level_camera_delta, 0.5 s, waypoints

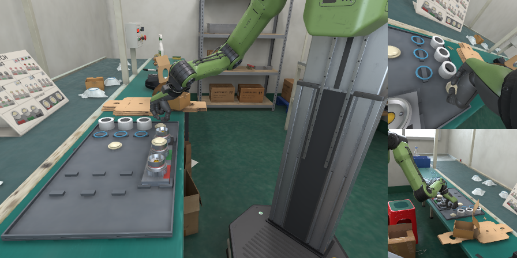R -124 343 802, -2 100 1, -76 -2 65, 1, tips 17 33 107, 19 55 108, 6 44 74, -10 40 66. Base. Camera 1150, 1 43 90, 100 -1 0

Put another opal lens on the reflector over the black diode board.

R498508514501507500521t499485500i497521499m500500500r500500500
